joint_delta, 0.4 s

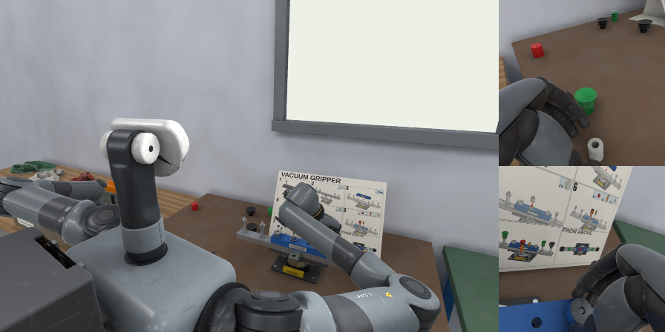R joints 63 47 -58 111 42 -103 97, 603 -106 124, 1 3 -100, 86 -52 -1, 25, tips 13 25 123, 25 67 125, 6 67 124, -14 43 56. L joints 98 132 -126 91 154 -56 -45, 330 579 42, -1 -49 -87, -100 2 -1, 37, tips 17 -20 123, 26 -73 125, 6 -73 124, -13 -40 67. Torso joints 589. Base. Camera -158 -370 648, 76 56 -31, 59 -81 -1

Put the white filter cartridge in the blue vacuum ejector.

R502504512505507496498519t503492500i501510500m500509500r500497508 L500502475526509541493493t500495500i500505500m500505500r500500500
